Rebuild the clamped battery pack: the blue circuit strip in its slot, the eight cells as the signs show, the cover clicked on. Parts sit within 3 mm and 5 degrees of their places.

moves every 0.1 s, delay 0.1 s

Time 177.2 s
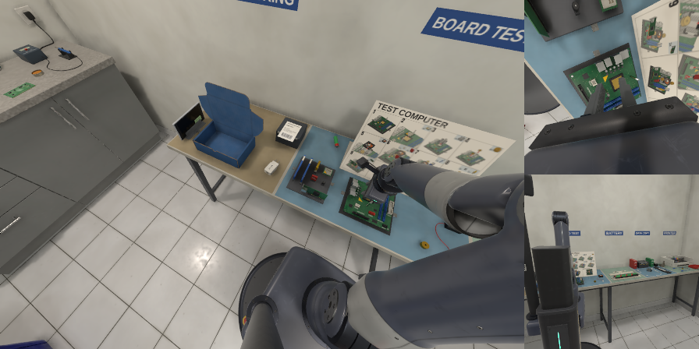C559 R594646321516593532549464580028e560528254 E536558

B493556500
B494552500
B494549500
B494546500
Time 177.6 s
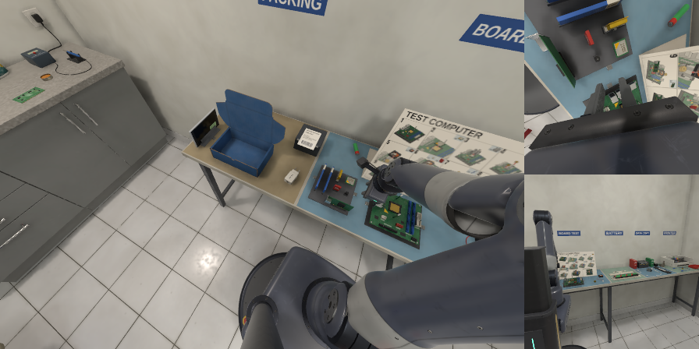C559 R594646321516593532549464580028e560528254 E536558

B494542500
B495537500
B496532500
B497528500
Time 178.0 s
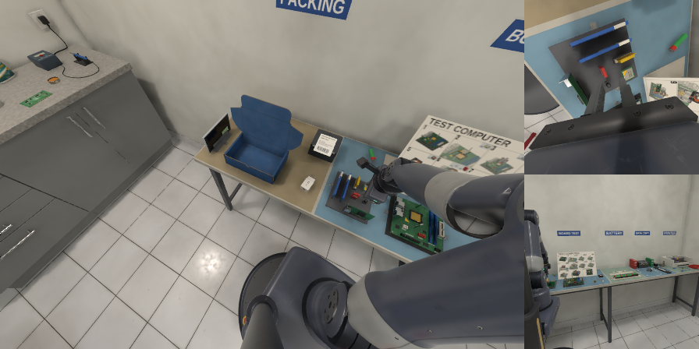C559 R594646321516593532549464580028e560528254 E536558

B497523500
B498519500
B498514500
B499508500
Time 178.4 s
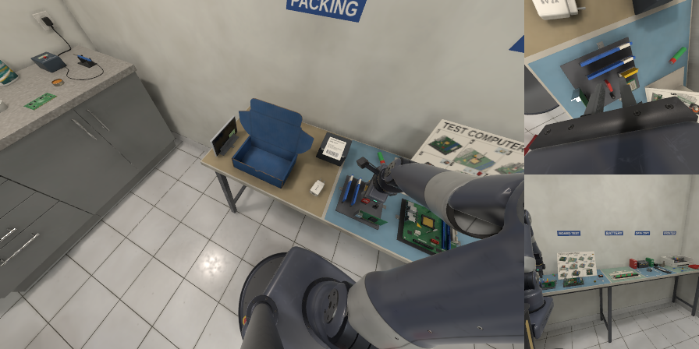C559 R594646321516593532549464580028e560528254 E536558

B499503500
hold
hold
hold
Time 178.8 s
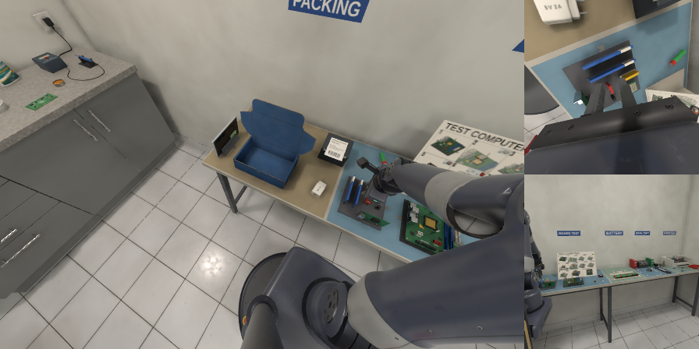C559 R594646322516593532549464580028e559528254 E536558

R504500505500504501495
R508501512500508502500
R512501520500513503500
R515501526499517503500
R517502529499518504500
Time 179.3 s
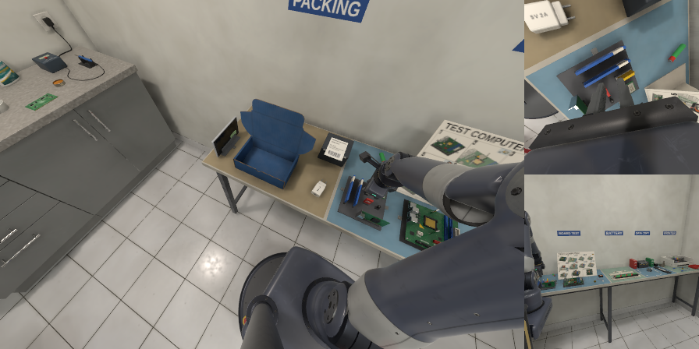C559 R598646328518594529562467571023e563530262 E536558

R518502529500518504500
R518501528501519503500
R518501528500519502500
R519503528500519502500
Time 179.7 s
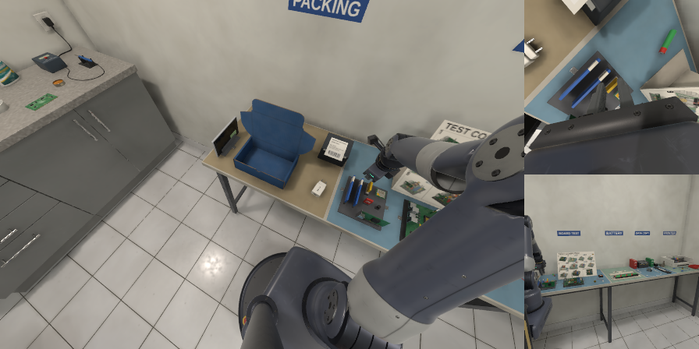C559 R606647341520595523581471552023e568536273 E536558

R522505530501519502500
R526506530501518502500
R530507530501518502500
R533510532501519501500
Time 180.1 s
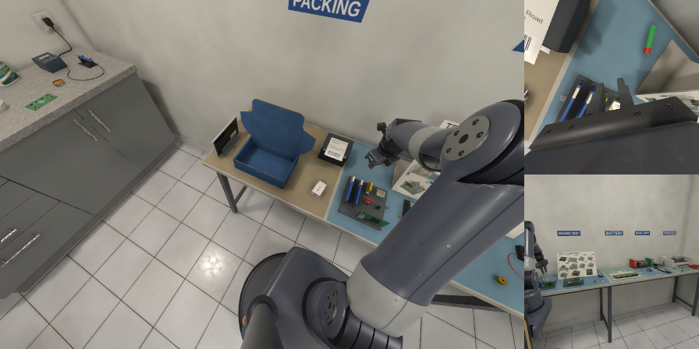C559 R616649354522596517593474527023e574545285 E536558

R535512531501519501500
R537516528501518501500
R537518523501516500500
R531520514501511500500
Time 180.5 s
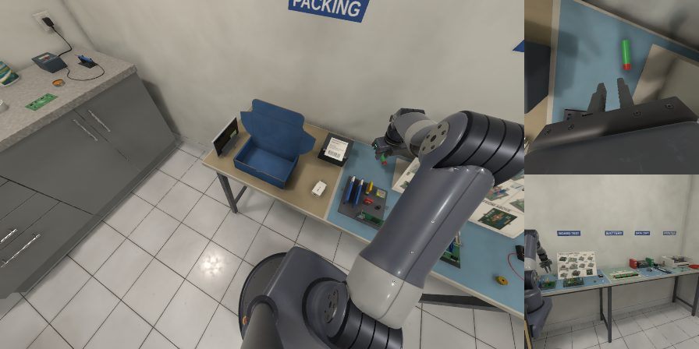C559 R631655367524596511597476500023e583561297 E536558

R524519505501506500500
R513513500
R505507499
R501502499
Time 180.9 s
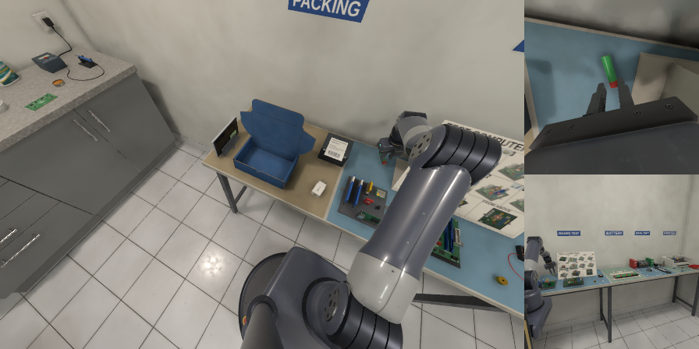C559 R640663370525596510597476492023e588568300 E536558

hold
hold
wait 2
R501504499500501500500
R503509500
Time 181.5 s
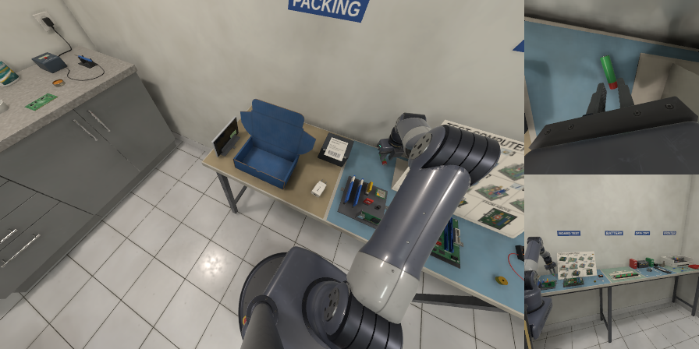C559 R640663370525596510597476492023e588569300 E536558

R504512500
R503511499
R502508498
R501505498501500499489
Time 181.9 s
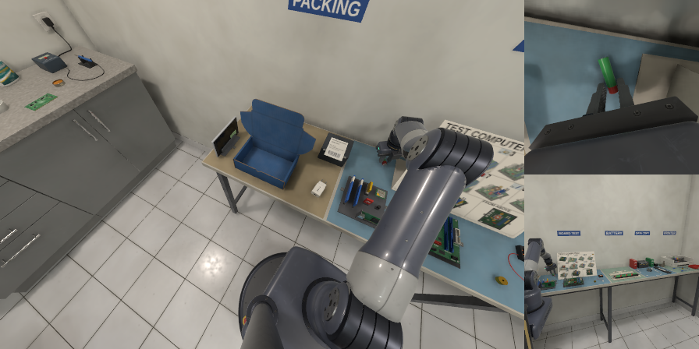C559 R642668370525596510597476491023e589572301 E536558

R500502499
R500501500500500500500
hold
hold
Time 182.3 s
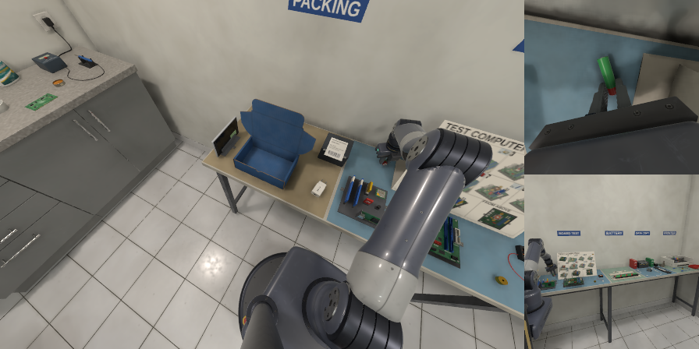C559 R642669370526596510597475491017e590572302 E536558

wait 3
R497493500
R493484501
R485473500500499500500
R477468497500497500500
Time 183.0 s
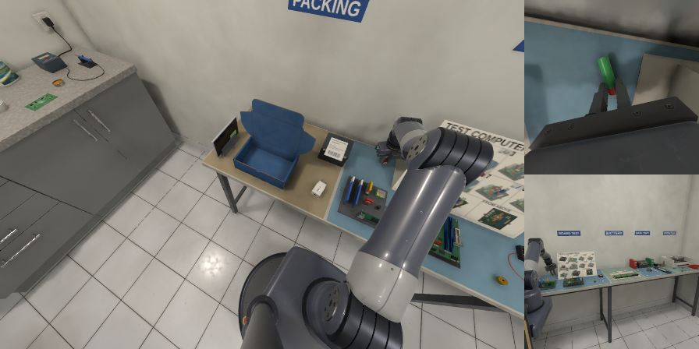C559 R640665371525596510597475492017e587568300 E536558

R471469490499492500500
R467475482498488501500
R468481475497485501500
R469486471497483500500
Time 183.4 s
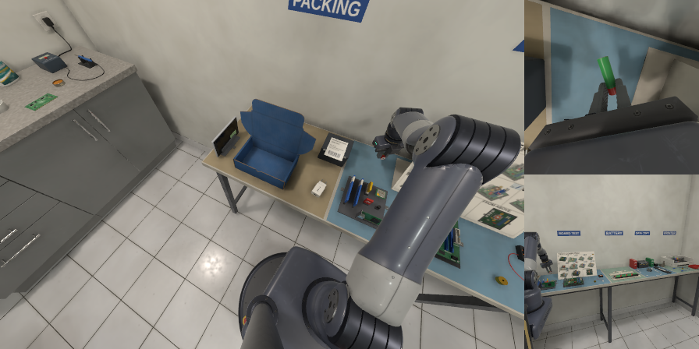C559 R627653365524596512597476505017e579554292 E536558

R471489470498482500500
R473490469498482500500
R475491470498483500500
R478493471498483500500
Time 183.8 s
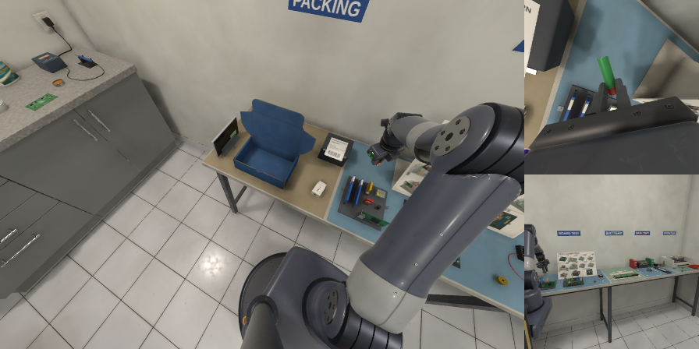C559 R615649353521597515592475531017e572542282 E536558

R481495470498482500500
R484497470498482500500
R485498471498482500500
R487499471498482500500
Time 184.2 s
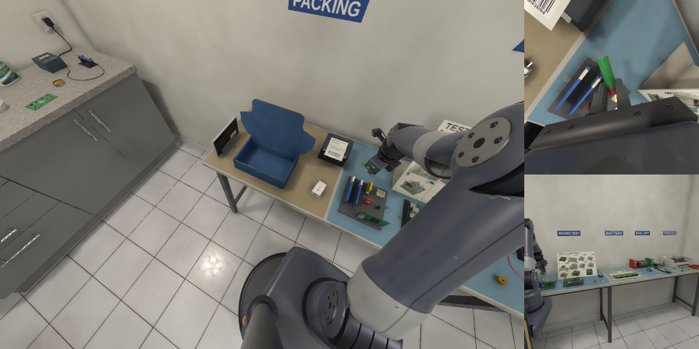C559 R607648340517597517580476555017e568536272 E536558

R487499471499482499500
R487499471499482499500
R488499472499483499500
R489499475499485499500
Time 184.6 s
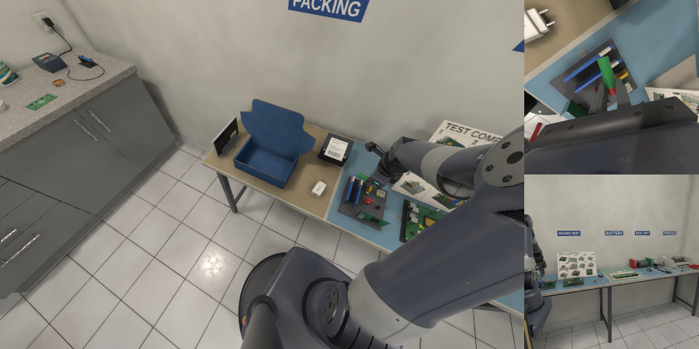C559 R601648328514597520562476575017e565531263 E536558

R492499482500489499500
R495499488500493500500
R498499494499496500500
hold
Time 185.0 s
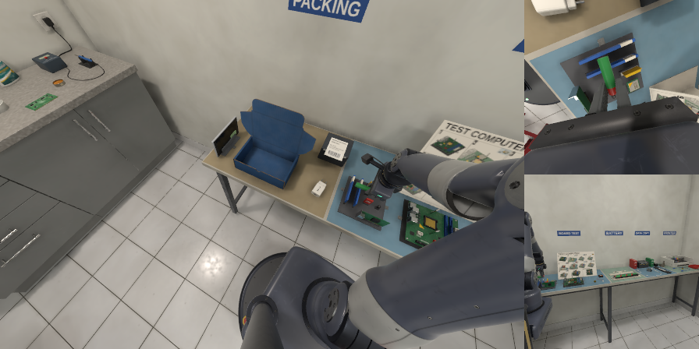C559 R598647321512597521550476583017e563529259 E536558

R500500500500500500500
hold
hold
B500498500
B501493500
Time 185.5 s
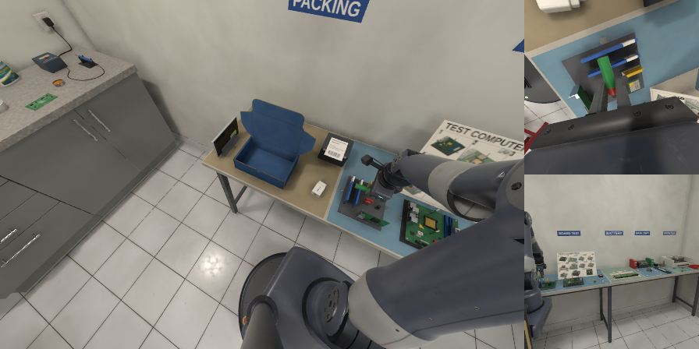C559 R598647321512597521549476584017e563529259 E536558

B502487500
B502482500
B502478500
B503474500
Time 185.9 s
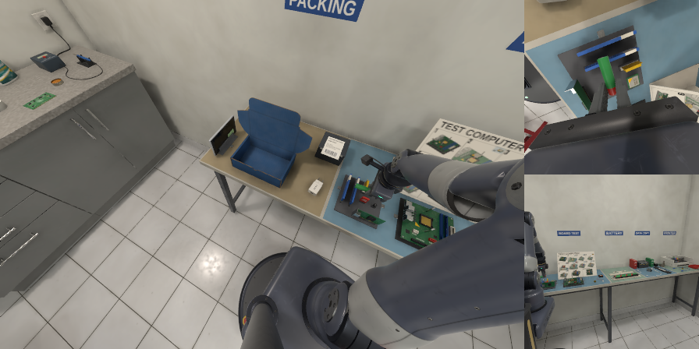C559 R598647321512597521549476584017e564529258 E536558

B504469500
B505464500
B505459500
B505455500
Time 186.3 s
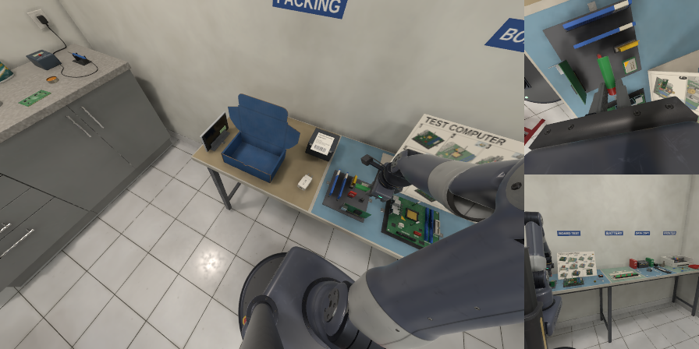C559 R598647321512597521549476584017e565529258 E536558

B505452500
B506448500
B507444500
B507441500
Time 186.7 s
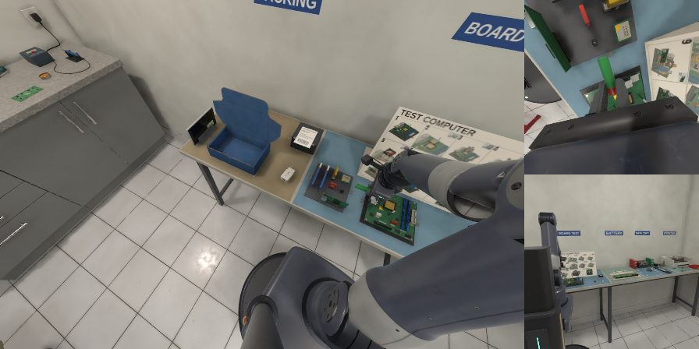C559 R598647321512597521549476584017e566529258 E536558

B507438500
B508435500
B508433500
B508432499
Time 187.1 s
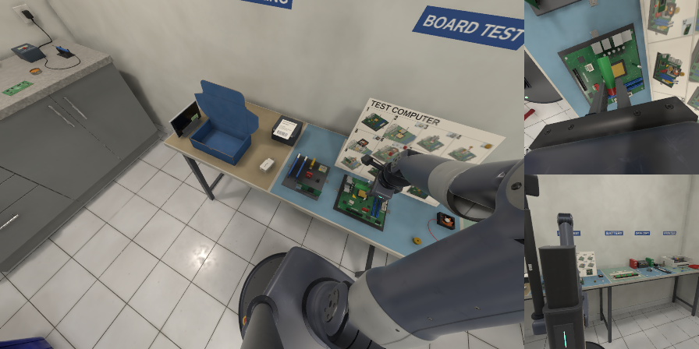C559 R598647321512597521549476584017e566529257 E536558

B508429499
B509427500
B509426500
B509426500
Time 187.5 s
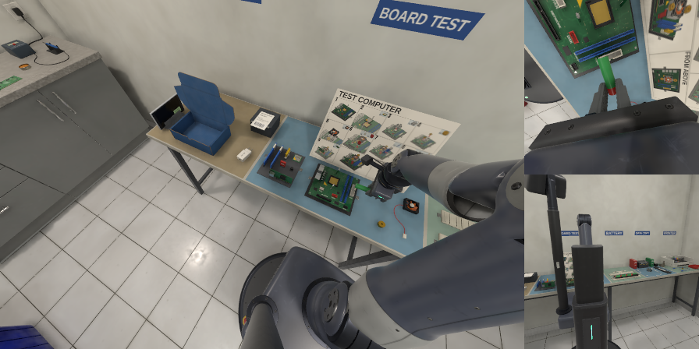C559 R598647321512597521549476584017e567529257 E536558

B509425500
B509425500
B509426500
B509427500
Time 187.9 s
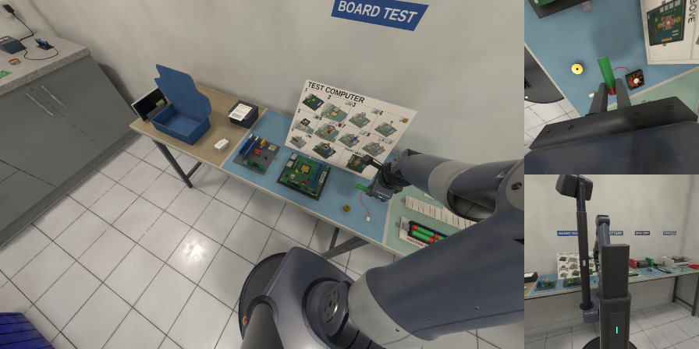C559 R598648321512597521549476584017e566530257 E536558

B509428500
B508429500
B508431500
B508431500
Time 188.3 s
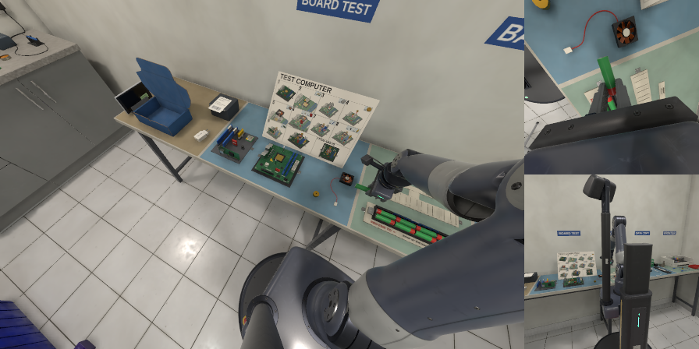C559 R598648321512597521549476584017e566530257 E536558

B508434500
B507438500
B507440500
B507443500
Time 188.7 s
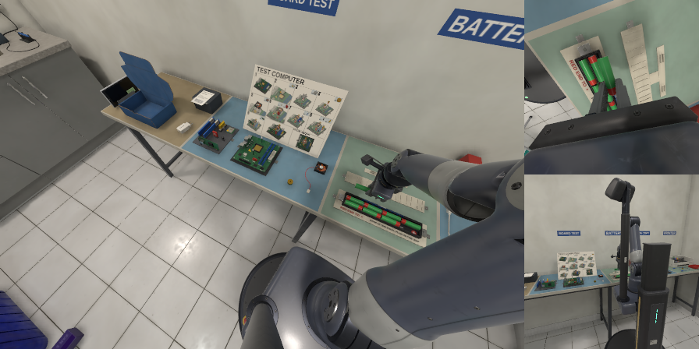C559 R598648321512597521549476584017e566530258 E536558

B507446500
B506451499
B505454500
B505458500
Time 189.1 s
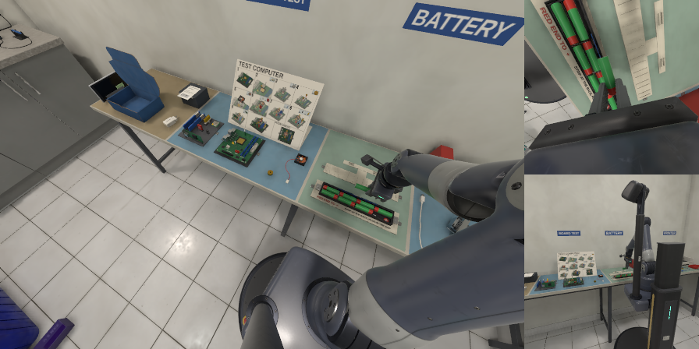C559 R598648321512597521549476584017e565530258 E536558

B504462500
B504467500
B503472500
B503477500
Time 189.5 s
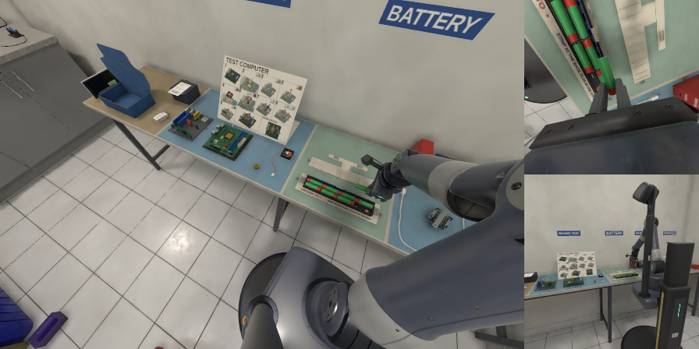C558 R597648321512597521549476584017e564530259 E536558

B502481500
B502486500
B501491500
hold
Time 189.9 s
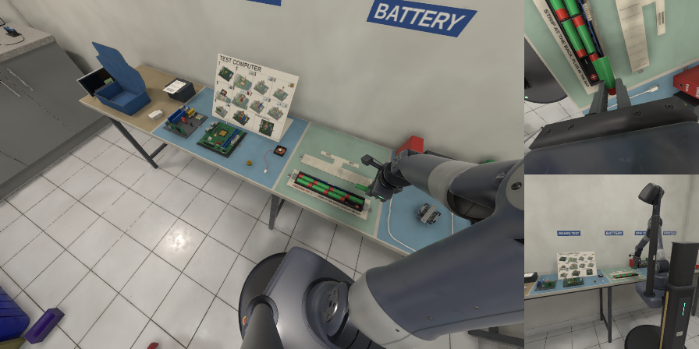C559 R597648321511597521549476584017e563530259 E536558

hold
hold
hold
hold
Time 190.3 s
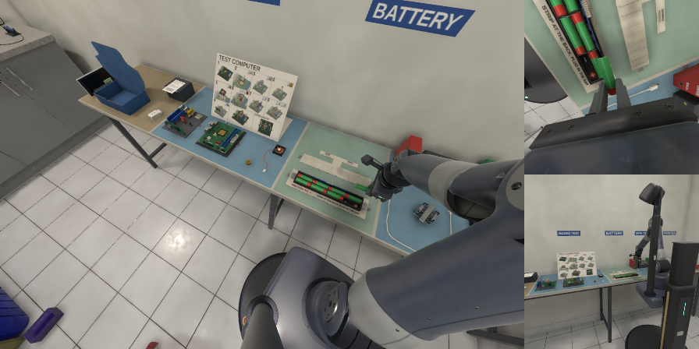C559 R598647321512597521549476584017e563530259 E536558

R495507493496498499500
R490517487493497498500
R489527485492497498500
R490531486493497499500
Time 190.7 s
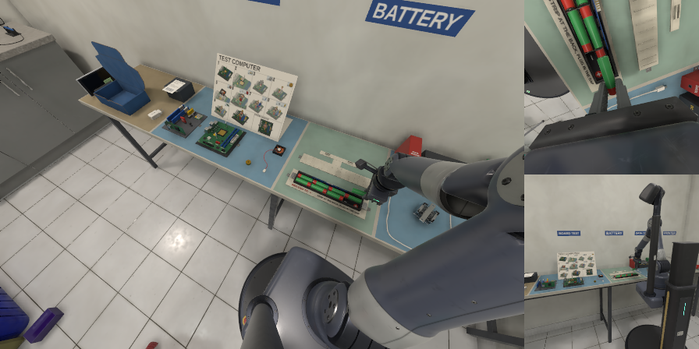C559 R594654317513598513546482587017e564531263 E536558

R494520491496498500500
R498506497
hold
hold
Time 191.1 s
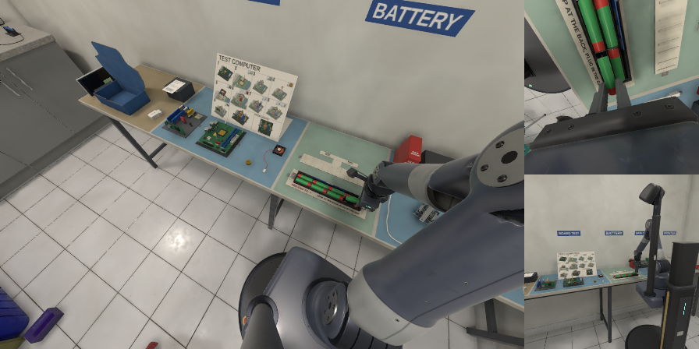C559 R593660315513599510545485588017e565533267 E536558

R500504499499500500500
R500508499499500499500
R500510500
R499508500
R499506500
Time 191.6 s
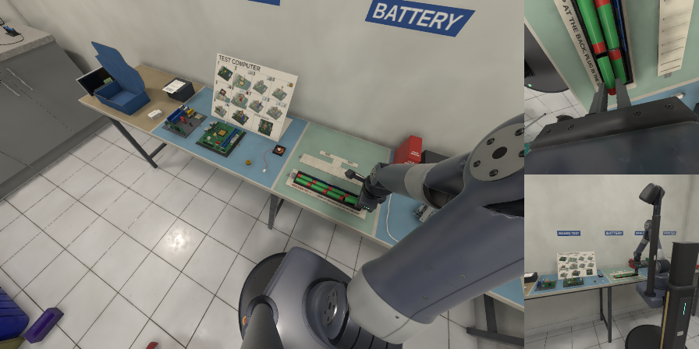C559 R593663315514599509544486589017e566534270 E536558

R498504500
R498502500
R499500500500500500510
R500500500500500500507
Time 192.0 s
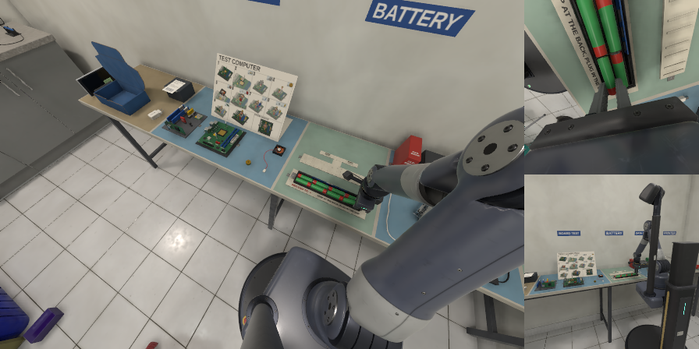C559 R592665315514599509544486588018e566535271 E536558

hold
hold
hold
hold
R500497499493500504500
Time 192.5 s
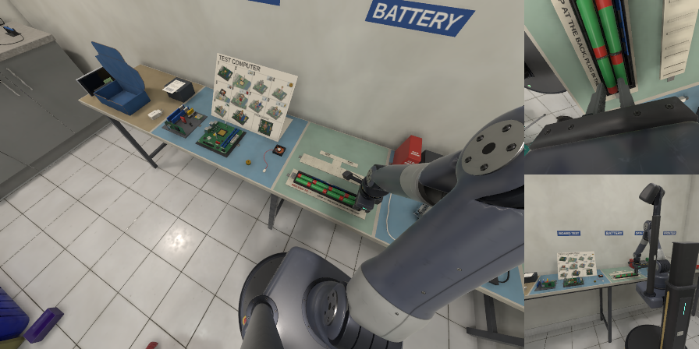C559 R592665316514599509544486589024e566535272 E536558

R500494499487500507484
R500495499491500505500
hold
hold
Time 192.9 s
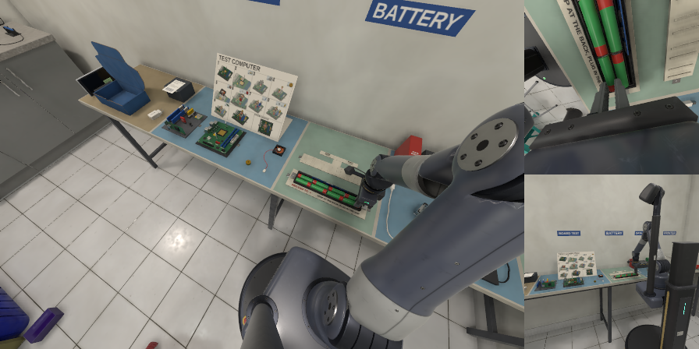C559 R592663315507600497545500589006e567536274 E536558

R500500499500500500500
R500503500
R500506500
R500507499
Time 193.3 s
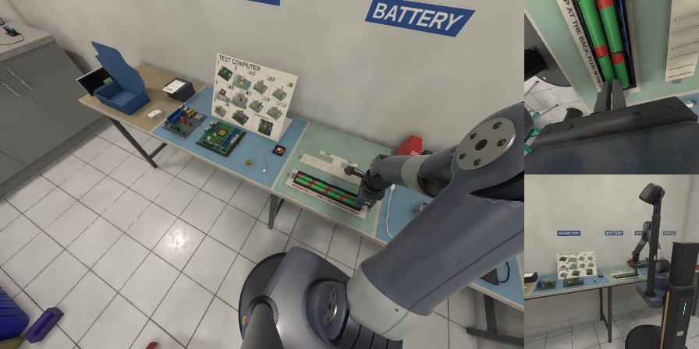C559 R592664316507600497545500589006e568537275 E536558

R499508499
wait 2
R499510499
R499512499
hold
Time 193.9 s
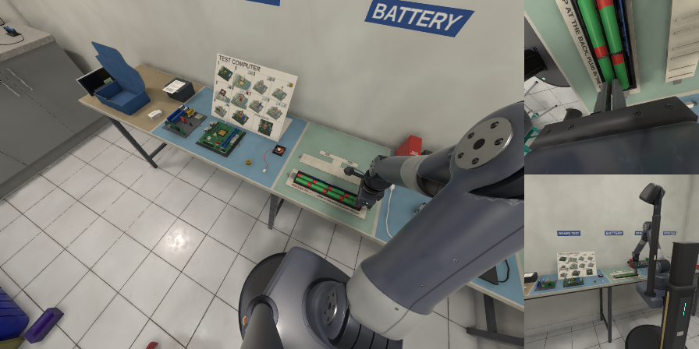C558 R592664316508600497545499589006e568537275 E536558

hold
R499514499
R499516499
hold
hold
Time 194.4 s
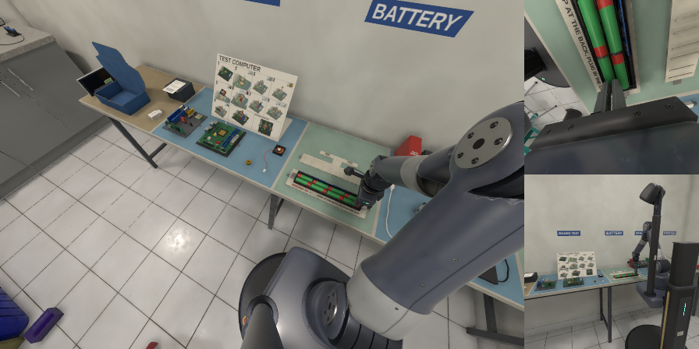C558 R592664316507600498545499589006e568537276 E536558

R499509499
R500501499499500500540
R502485498499502500540
R506469497500505500540
R514460495501511500540
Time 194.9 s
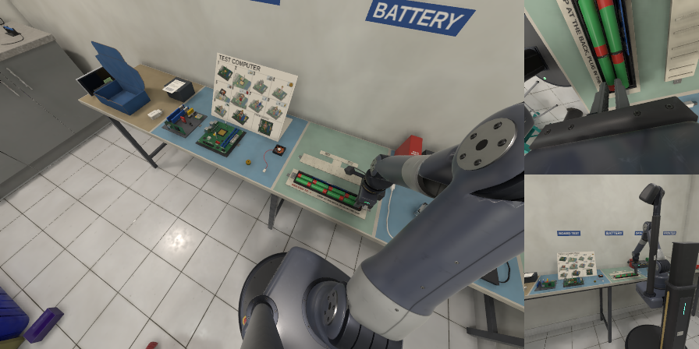C559 R593660315507600496547500588023e566534270 E536558

R522462492502515500540
R534474488502518500500
R543488485501518500500
R549497484501518501500
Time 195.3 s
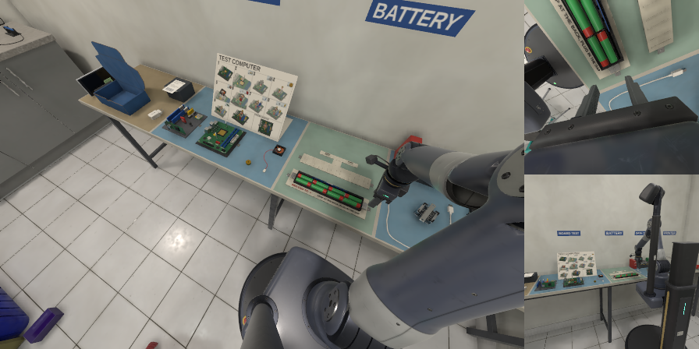C559 R604647312506600497566498575059e568531262 E536558

R550499483501518500500
R551500482501518500500
R551500482501518500500
R551501482501518500500
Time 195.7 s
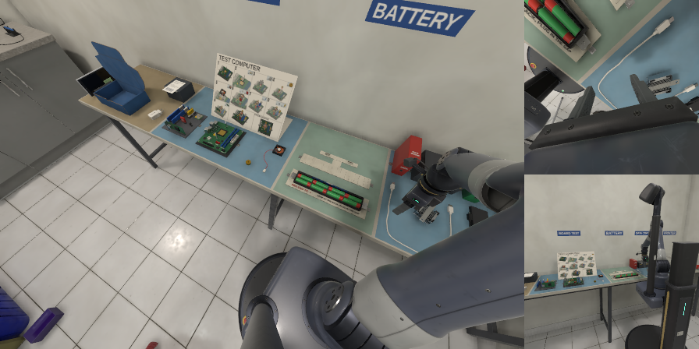C559 R626646304504600498584498555067e579535261 E536558

R550501483501518500500
R550500483501518500500
R550500482501518500500
R549500483501518499500
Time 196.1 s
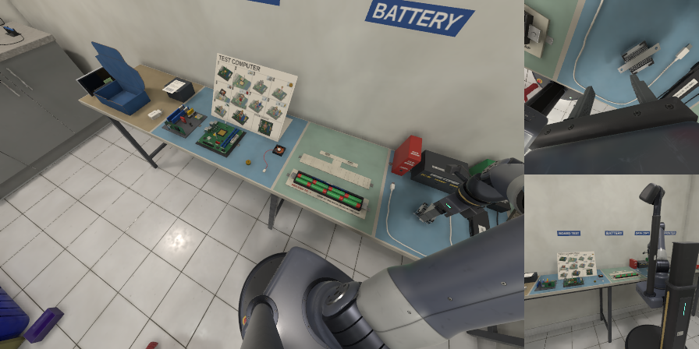C559 R648646297502600498595498530067e591540260 E536558

R550500483500519499500
R550500483500518500500
R550500482501518500500
R550500482501518500500
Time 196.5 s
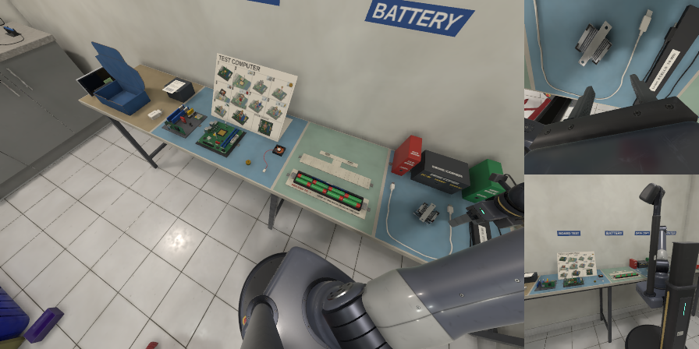C559 R670646290502600498600498503067e604549259 E536558

R548502483501518500500
R544509485501518500500
R537517487500518500500
R529528490500518500500
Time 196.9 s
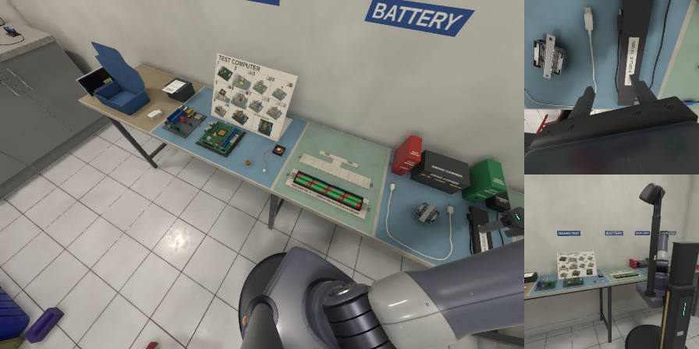C559 R690649284500600500597500476067e618562257 E536558

R521535493500516500500
R513531495500512500500
R507520497501507500500
R502508499501503499500
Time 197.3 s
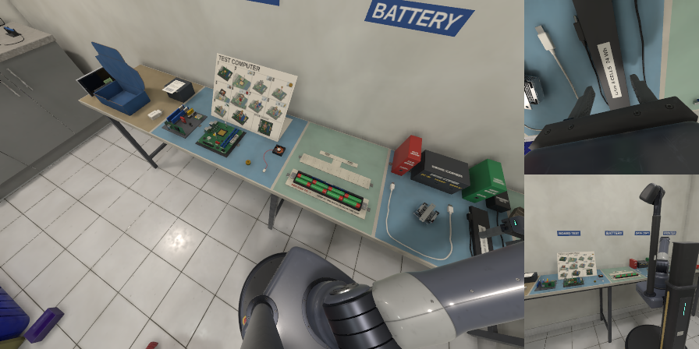C559 R698662281499600499590501456067e625573257 E536558

R500502499500501499500
hold
R499499500
hold
hold
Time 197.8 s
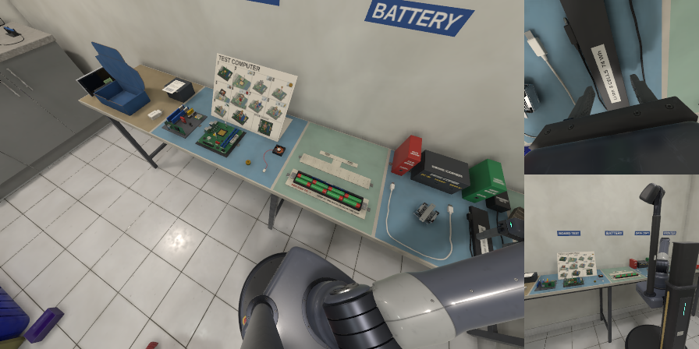C559 R699664281500600500589500454067e625573257 E536558

hold
R498498500
hold
hold
hold
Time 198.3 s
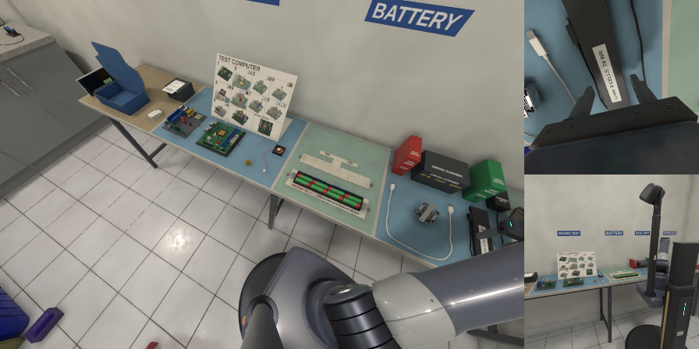C559 R698663281500600500589500454067e625573257 E536558

R499504502500501500500
R499509505
R499512504500501500500
R499511501
R499508500
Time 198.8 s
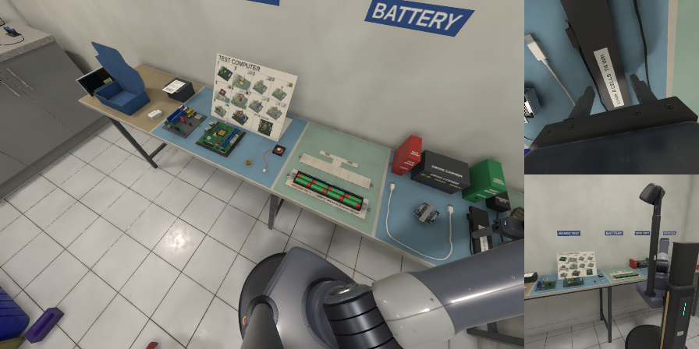C559 R698667282500600500588500453067e626575258 E536558

R499504500
R499502500
hold
hold
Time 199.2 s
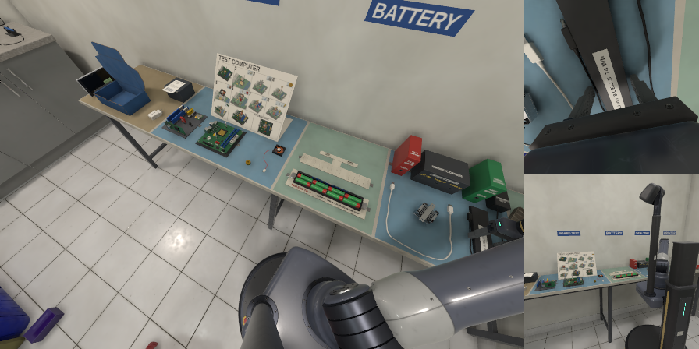C559 R698670282500600500588500453067e626576259 E536558

R500499499501500500482
hold
hold
hold
